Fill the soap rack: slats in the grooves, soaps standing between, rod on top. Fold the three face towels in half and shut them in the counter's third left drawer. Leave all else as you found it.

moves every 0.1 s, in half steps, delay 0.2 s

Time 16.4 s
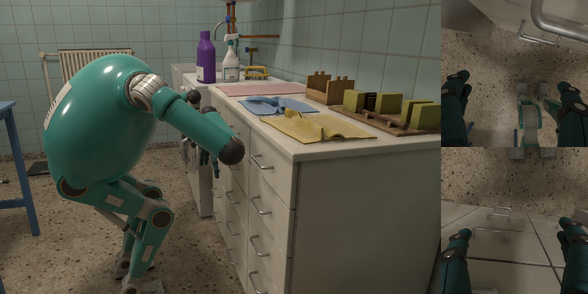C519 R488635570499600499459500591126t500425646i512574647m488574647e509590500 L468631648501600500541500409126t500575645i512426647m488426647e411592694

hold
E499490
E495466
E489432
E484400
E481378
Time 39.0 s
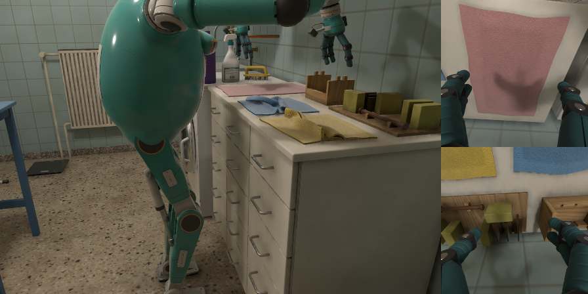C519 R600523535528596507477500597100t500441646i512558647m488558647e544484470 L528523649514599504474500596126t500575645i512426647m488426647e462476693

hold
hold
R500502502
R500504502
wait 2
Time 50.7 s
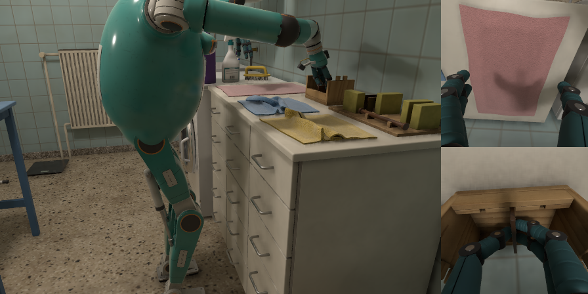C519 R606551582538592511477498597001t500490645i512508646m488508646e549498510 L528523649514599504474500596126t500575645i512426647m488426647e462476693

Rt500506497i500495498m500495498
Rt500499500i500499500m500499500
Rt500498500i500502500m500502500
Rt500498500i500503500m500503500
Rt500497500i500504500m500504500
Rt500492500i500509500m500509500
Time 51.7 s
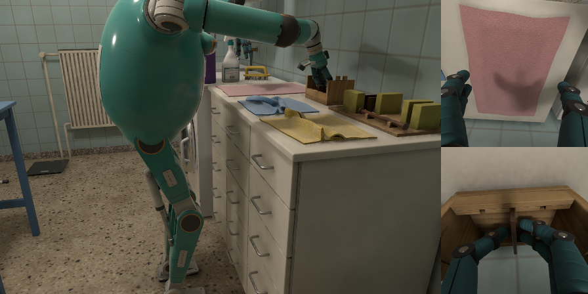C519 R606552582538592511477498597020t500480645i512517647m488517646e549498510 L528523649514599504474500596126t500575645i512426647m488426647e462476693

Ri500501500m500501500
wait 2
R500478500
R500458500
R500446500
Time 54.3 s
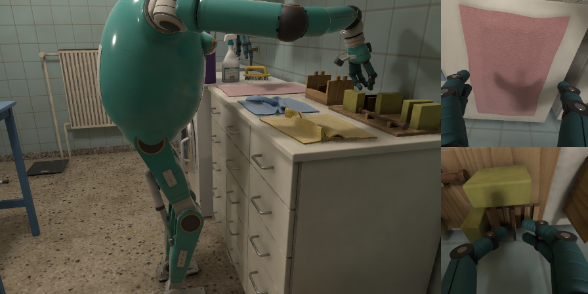C519 R625544533538592509478500598022t500480645i512519647m488519647e547494479 L528523649514599504474500596126t500575645i512426647m488426647e462476693

hold
R500510500
R500520500
R500526500
R502524502
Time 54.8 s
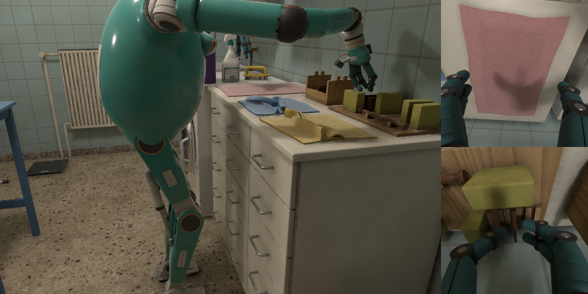C519 R625546533538592509478500598022t500480645i512519647m488519647e547495479 L528523649514599504474500596126t500575645i512426647m488426647e462476693

R502524502
R500522500
R500514498
hold
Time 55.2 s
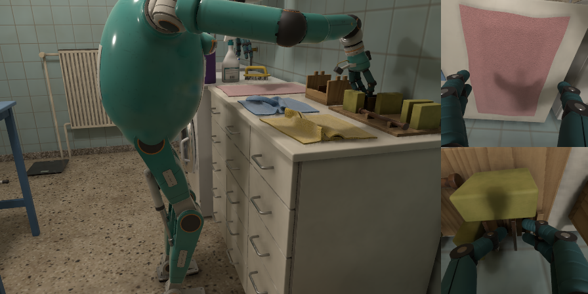C519 R626550533538592509478500598022t500480645i512519647m488519647e547497480 L528523649514599504474500596126t500575645i512426647m488426647e462476693

R500500500
hold
Rt500504500i500496500m500496500
Ri500495500m500495500
Rt500504500i500495500
Rt500504500i500495500m500495500
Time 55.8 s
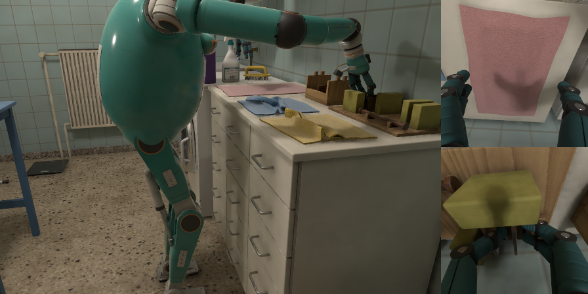C519 R626552533538592509478500598017t500482645i512517647m488517647e546498479 L528523649514599504474500596126t500575645i512426647m488426647e462476693

Rt500504500i500495500m500495500
Rt500504500i500495500m500495500
Rt500504500i500495500m500495500
Rt500504500i500495500m500495500
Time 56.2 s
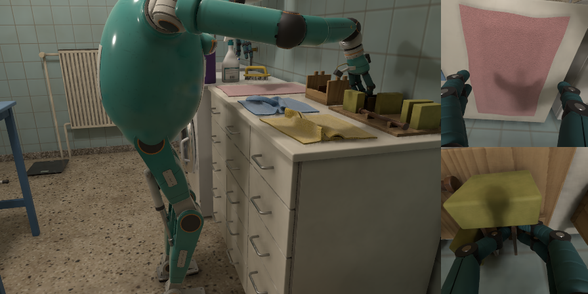C519 R626552533538592509478500598007t500487645i512511647m488511647e546498479 L528523649514599504474500596126t500575645i512426647m488426647e462476693

Rt500502500i500494500m500495500
Rt500502499i500498499m500498499
Rt500507497i500495497m500495497
Rt500512494i500492495m500492496
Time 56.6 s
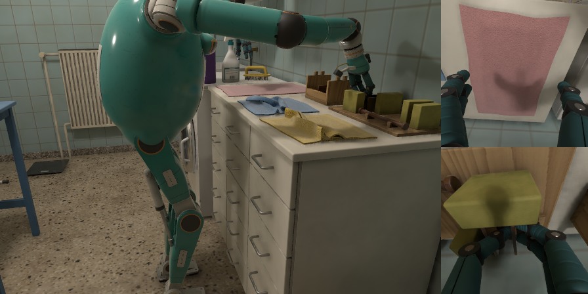C519 R625552533538592509478500598003t500488646i512508648m488508647e546497479 L528523649514599504474500596126t500575645i512426647m488426647e462476693

Rt500513494i500491496m500491496
Rt500513494i500491496m500491496
hold
hold
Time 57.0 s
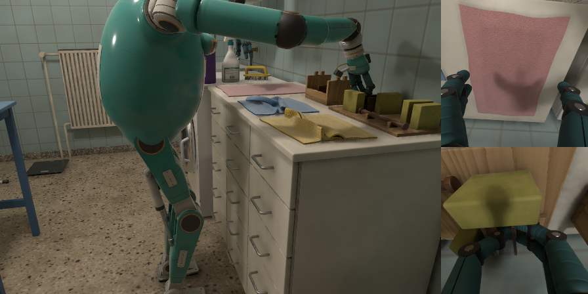C519 R626552533538592509478500598001t500490645i512508646m488508646e546498479 L528523649514599504474500596126t500575645i512426647m488426647e462476693

R500488500
R500474500
R500466500
R498466502
R497458506
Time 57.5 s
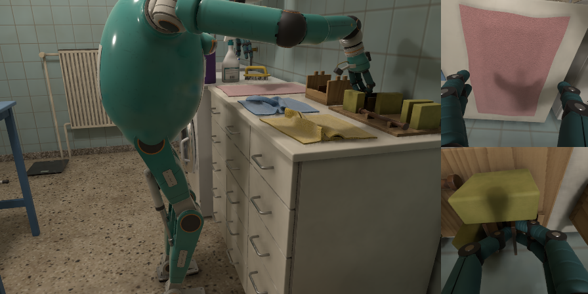C519 R626548533538592509478500598001t500490645i512508646m488508646e547496479 L528523649514599504474500596126t500575645i512426647m488426647e462476693

R493448511
R490444513e504466503
R490446515
R490446513
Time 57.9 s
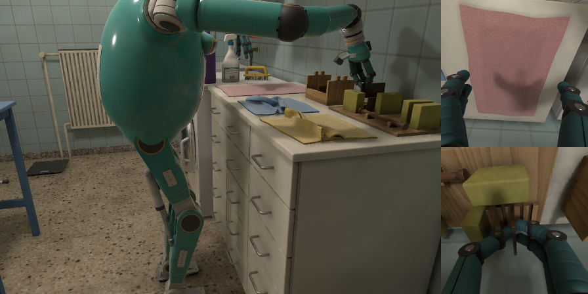C519 R625540534538592509478500597001t500490645i512508646m488508646e547492479 L528523649514599504474500596126t500575645i512426647m488426647e462476693

R488452516
R482458532
R472472550
R465478559
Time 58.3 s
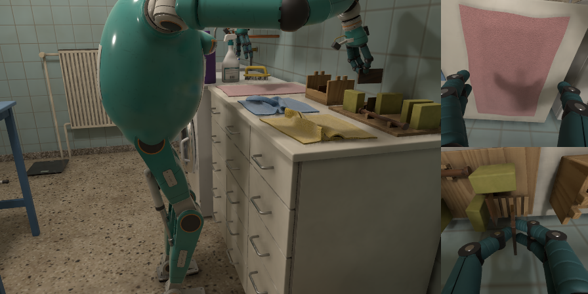C519 R622528538538592509478500598001t500490645i512508646m488508646e548485481 L528523649514599504474500596126t500575645i512426647m488426647e462476693

R465480559
R464486567498500500500
R463496577496498500500
R460500582
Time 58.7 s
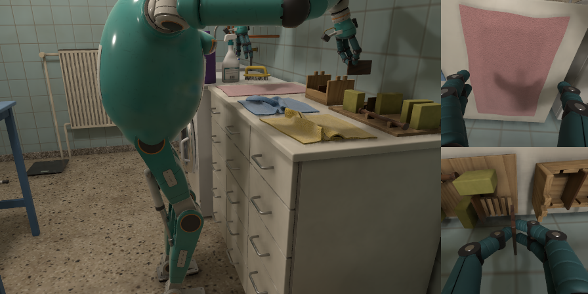C519 R615523550539592509478500598001t500490645i512508646m488508646e550484488 L528523649514599504474500596126t500575645i512426647m488426647e462475693

R463502577496500499500
R471512558
R482520534
R489528522
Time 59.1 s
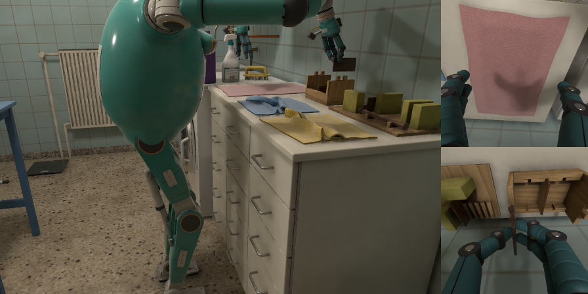C519 R608523565539592506477503597001t500490645i512508646m488508646e551484497 L528523649514599504474500596126t500575645i512426647m488426647e462475693

R490530519e501508510
R494534513502498500500
R497536506
R500540500500500500500
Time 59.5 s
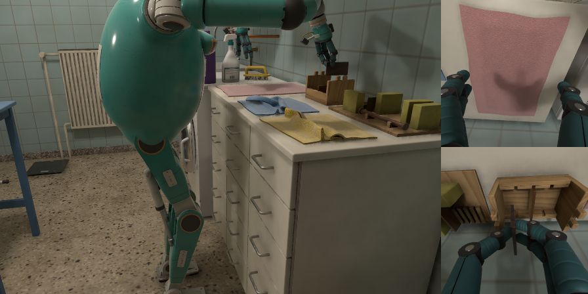C519 R605529572539592506477503597001t500490645i512508646m488508646e551486502 L528523649514599504474500596126t500575645i512426647m488426647e462476693

R500540500
R502542498
R500538500
R500524500
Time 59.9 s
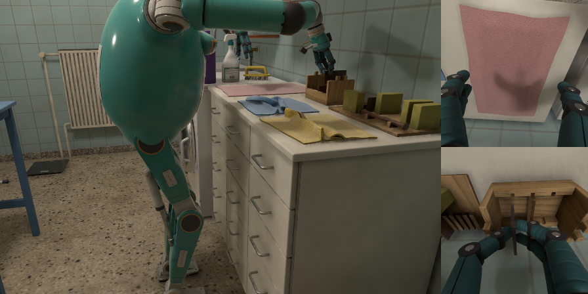C519 R605538572539592506477503597001t500490645i512508646m488508646e550491501 L528523649514599504474500596126t500575645i512426647m488426647e462476693

hold
hold
R500504500
R500508500
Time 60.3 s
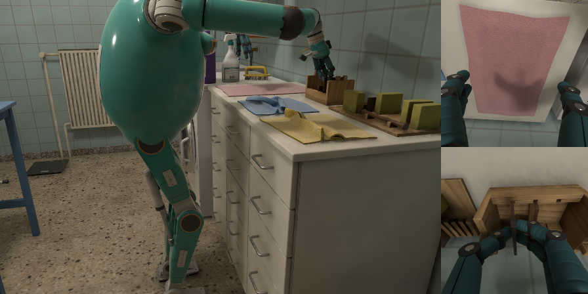C519 R605542572539592506477503597001t500490645i512508646m488508646e550493501 L528523649514599504474500596126t500575645i512426647m488426647e462476693

R500510500502500500500
R500508500
R500506500
R500506500
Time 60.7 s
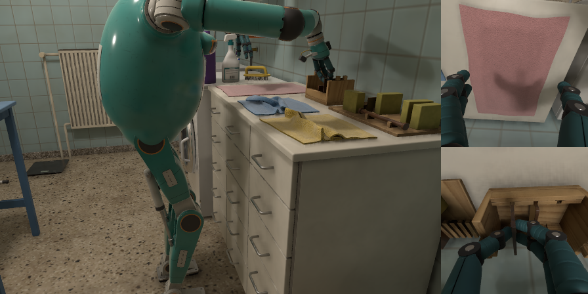C519 R605543572539592507477502597001t500490645i512508646m488508646e550494501 L528523649514599504474500596126t500575645i512426647m488426647e462476693

R500506500
R500506500
R500506500
R500508500
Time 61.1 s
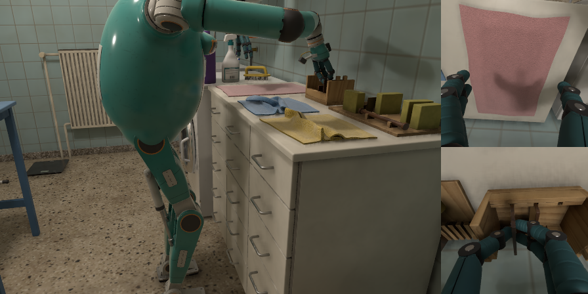C519 R605545572539592507477502597001t500490645i512508646m488508646e550494501 L528523649514599504474500596126t500575645i512426647m488426647e462476693

R500508500
R500508500
hold
hold
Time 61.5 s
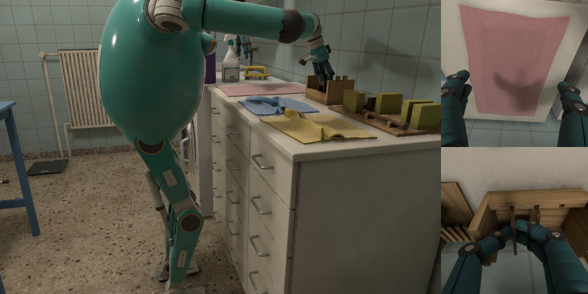C519 R605546572539592507477502597001t500490645i512508646m488508646e550495501 L528523649514599504474500596126t500575645i512426647m488426647e462476693

hold
Rt500506498i500495498m500495498
Rt500499500i500499500m500499500
Rt500498500i500502500m500502500
Rt500497500i500503500m500503500
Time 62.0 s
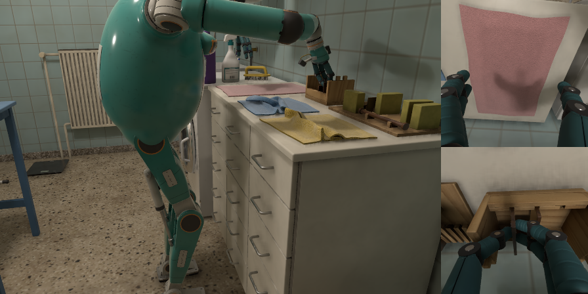C519 R605547572539592507477502597002t500489645i512508646m488508646e550496501 L528523649514599504474500596126t500575645i512426647m488426647e462476693

Rt500497500i500504500m500504500
Rm500503500
Rt500499500i500504500m500504500
hold
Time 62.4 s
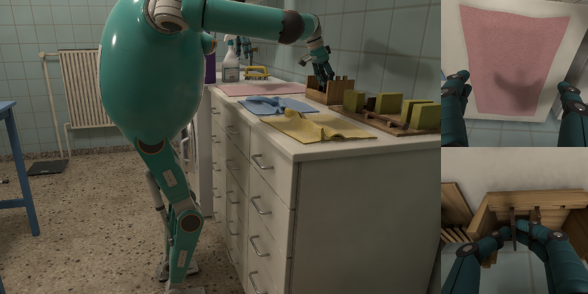C519 R605547572539592507477502597008t500486645i512511647m488511647e550495501 L528523649514599504474500596126t500575645i512426647m488426647e462476693

hold
hold
Rt500499500
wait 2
R498482500
R496462500
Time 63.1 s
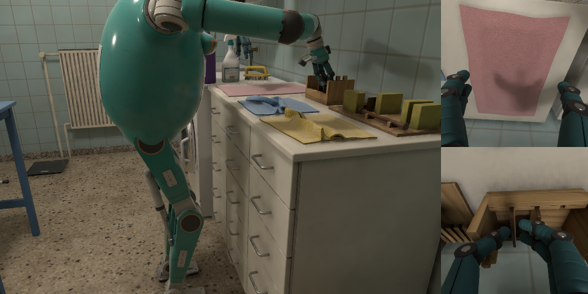C519 R605547572539592507477502597013t500484645i512514647m488515647e550495501 L528523649514599504474500596126t500575645i512426647m488426647e462476693

R496452500
R496458500
R498474500500500502500
R500490500
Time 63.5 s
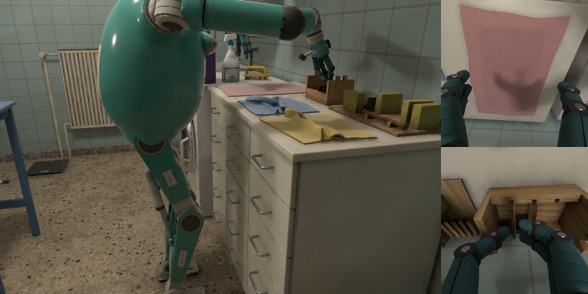C519 R604539572539592507477502597013t500484645i512514647m488515647e550491501 L528523649514599504474500596126t500575645i512426647m488426647e462476693

hold
hold
R498464486506514503500t500496500i500505500m500504500
R497434472513528506500t500487500i500513500m500513500
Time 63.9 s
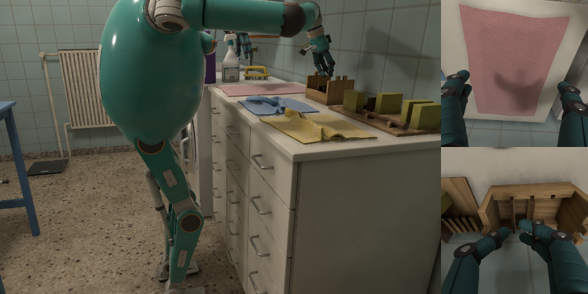C519 R604537572538592507477502597013t500484645i512514647m488515647e550491501 L528523649514599504474500596126t500575645i512426647m488426647e462476693

R500446466513532508500t500480500i500521500m500521500
R504482467509530509500t500474500i500525500m500525500
R508498467507532507500t500473500i500528500m500528500
R508496467507532505500t500475500i500527500m500527500
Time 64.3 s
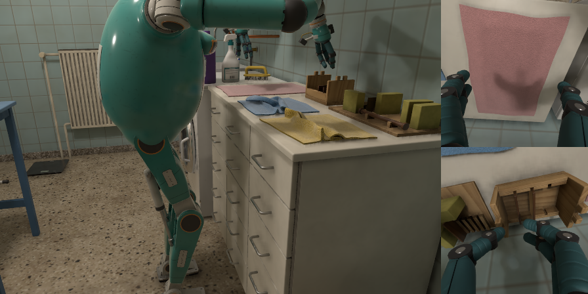C519 R603527567535593508495494600041t500470646i512528647m488528647e551487497 L528523649514599504474500596126t500575645i512426647m488426647e462476693

R508496467507532505500t500482500
R506498467507530507500e498494486
R506500467507530507500
R508498467507532507500
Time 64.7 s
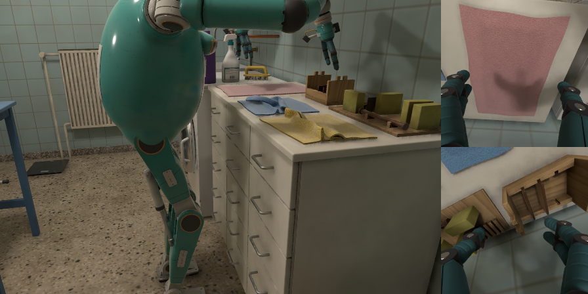C519 R605527560533594505516489598094t500444646i512555647m488555647e550488494 L528523649514599504474500596126t500575645i512426647m488426647e462476693

R508500467507532507500
R508496469507530507500
R508496467507530507500
R508498467507532505500
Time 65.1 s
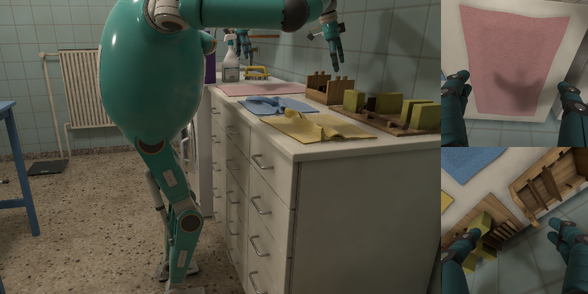C519 R606526552528596502542486590101t500440646i512559647m488559647e550487490 L528523649514599504474500596126t500575645i512426647m488426647e462476693

R508498467507532505500
R508498467505530507500
R508496467507530507500
R508498467507530505500
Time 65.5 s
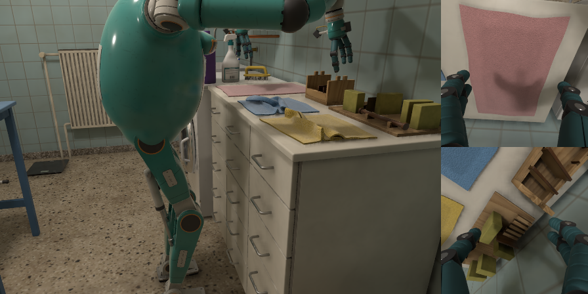C519 R608526545524597501562484577102t500440646i512559647m488559647e549487488 L528523649514599504474500596126t500575645i512426647m488426647e462476693

R506498467507530507500
R506496467507532507500
R508496467507532505500
R508498467507530505500
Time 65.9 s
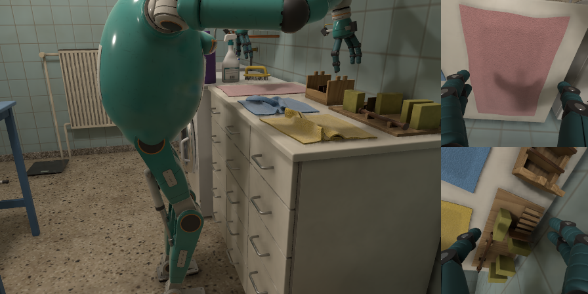C519 R609525539520598501577484562102t500440646i512559647m488559647e549487485 L528523649514599504474500596126t500575645i512426647m488426647e462476693

R508498467507530507500
R508498467507532507500
R508498467507532507500
R506498469505528505500
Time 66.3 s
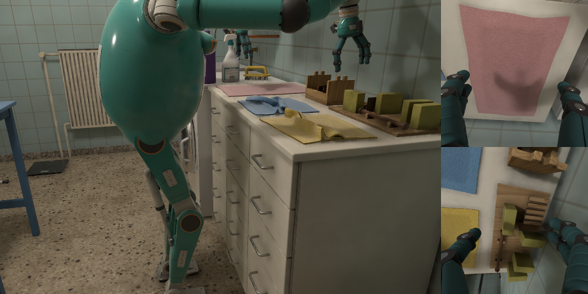C519 R611525531515599502591486539102t500440646i512559647m488559647e548487482 L528523649514599504474500596126t500575645i512426647m488426647e462476693

R503498479502518504500
hold
hold
hold
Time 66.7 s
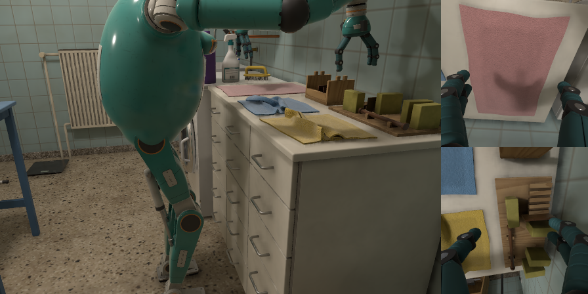C519 R612524526512599503597488522102t500440646i512559647m488559647e548487481 L528523649514599504474500596126t500575645i512426647m488426647e462476693

R500500500
R500500498 B500500501
R499500494 B499499503
R499500492500502500500 B499499505
R499500488 B499499506
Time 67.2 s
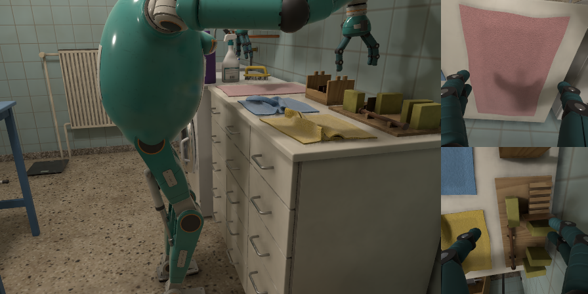C519 R612524526512599503597488523102t500440646i512559647m488559647e548487481 L528523649514599504474500596126t500575645i512426647m488426647e461476693

R499500488500504500500 B499498507
R498502486500504500500 B499498509
R498502480500504500500e496496480 B498498510
R498500478500504500500 B498497512
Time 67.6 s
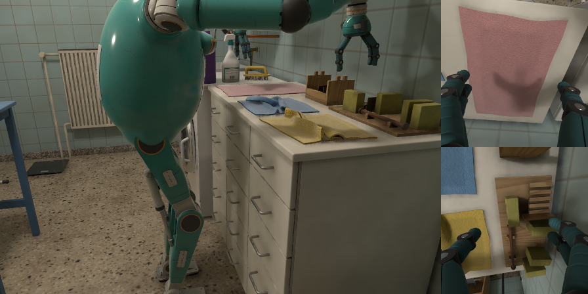C519 R612524526512599503597488523102t500440646i512559647m488559647e549487480 L526523650514599504472500596126t500575645i512426647m488426647e459476693

R496498478500506500500 B498497513
R496500474500506500500 B497497514
R498502472500506500500 B497496515
R496500472500506500500 B497496517
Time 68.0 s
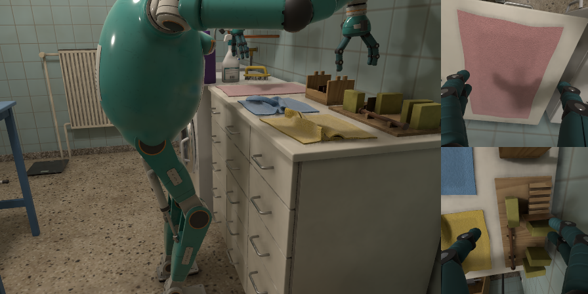C519 R612524526512599502597488523102t500440646i512559647m488559647e550487479 L522523651514599504469500595126t500575645i512426647m488426647e454476692

R496500468500508500500 B497496518
R495502466500508500500 B497496519
R495498466500508500500 B497495520
R496500464500508502500 B496495521
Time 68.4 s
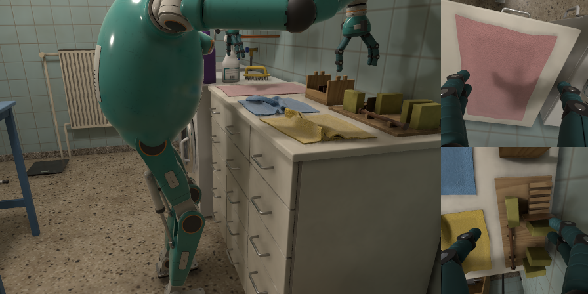C519 R612525525512599502597488522102t500440646i512559647m488559647e552488476 L516523653514599505463500593126t500575645i512426647m488426647e444476690

R494500462502508502500 B496495521
R493500462502508500500 B496495522
R496500460500510500500 B496494523
R496500460500510500500 B496494524
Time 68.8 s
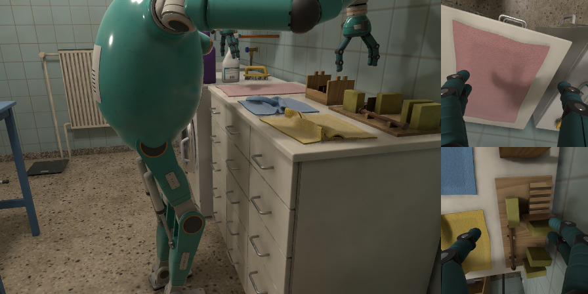C519 R611524525512599503597488523102t500440646i512559647m488559647e554488474 L509523654514599506458500591126t500575645i512426647m488426647e435476687

R495502458500510500500 B496494524
R494500457500510500500 B496495524
R493500457500510500500 B496495524
R493500459500510500500 B496494525
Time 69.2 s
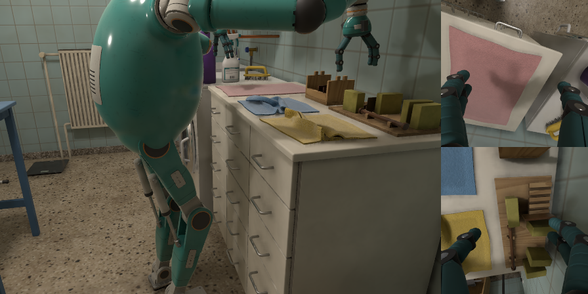C519 R612524525512599503597488522102t500440646i512559647m488559647e556488472 L502523655513599507452500588126t500575645i512426647m488426647e427476683

R494502457500510500500 B496494525
R495500455500510500500 B496494525
R494500456500510500500 B496494525
R494500458500510500500 B495494525
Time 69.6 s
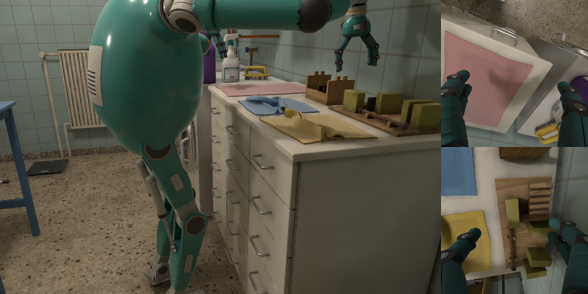C519 R612524525512599503597488522102t500440646i512559647m488559647e558488469 L493523656513599508446500584126t500575645i512426647m488426647e417476679

R493500457500510500500 B495494525
R494500457500510502500 B496494524
R494500459499510502500 B496495523
R496502462500510500500 B496495523
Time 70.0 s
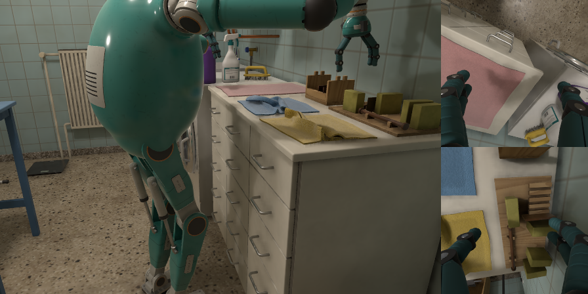C519 R611524525512599503597487522102t500440646i512559647m488559647e561486467 L485523656512599509440500580126t500575645i512426647m488426647e407476673

R495500461500508500500e484482464 B496495523
R493500462500508500500 B497495522
R494500462500508500500 B497495521
R495502466500508500500 B496495520
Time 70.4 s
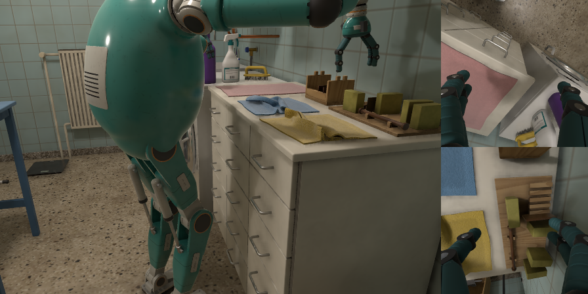C519 R611524525512599503597488522102t500440646i512559647m488559647e563484464 L477523656511599510434500575126t500575645i512426647m488426647e398476667

R498500467500508500500 B496495520
R496500466500508500500 B497496519
R495500470500506500500 B497496517
R496500474500506500500 B497496516
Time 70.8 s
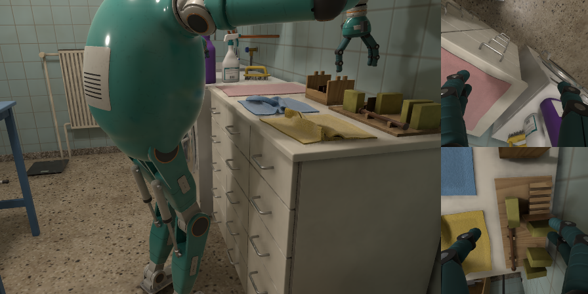C519 R612525525512599503597488522102t500440646i512559647m488559647e565481462 L470523655511599510430500571126t500575645i512426647m488426647e390476661

R496500474500506500500 B497496515
R498500475500506500500 B498497514
R499500478500506500500 B498497512
R497500483 B498497511
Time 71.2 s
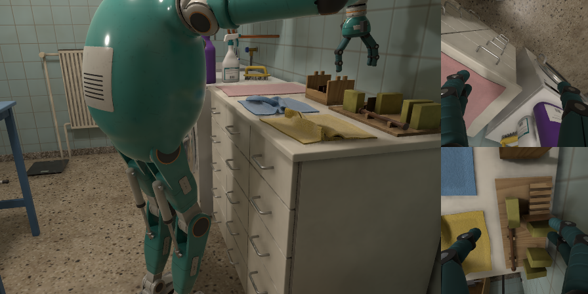C519 R611524525512599503597487523102t500440646i512559647m488559647e566477461 L464523654510599511426500567126t500575645i512426647m488426647e385476656

R496500485500504500500 B498498510
R499500484 B499498509
R499500488 B499499507
R500500491501502503500 B499499505
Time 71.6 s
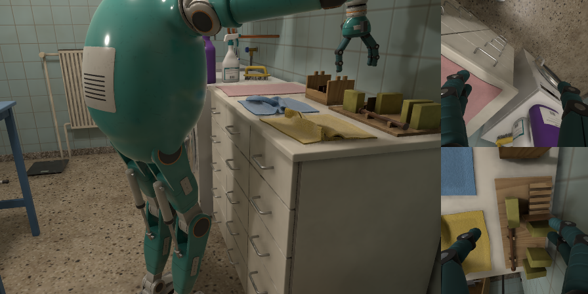C519 R611525525512599503597487523102t500440646i512559647m488559647e566474460 L460523653510599511424500565126t500575645i512426647m488426647e381476653

R499500493 B499499504
R498500495500502500500
hold
hold
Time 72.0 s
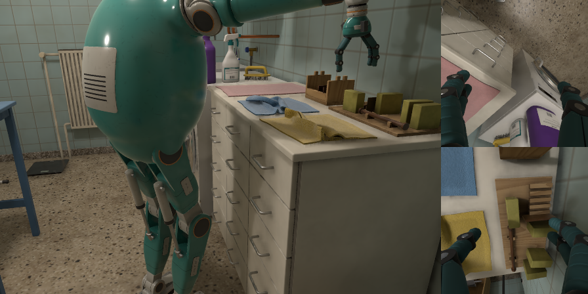C519 R612524526511599503597488523102t500440646i512559647m488559647e567472460 L458523653510599511423500564126t500575645i512426647m488426647e379476651

hold
E490499
E466497
E437495
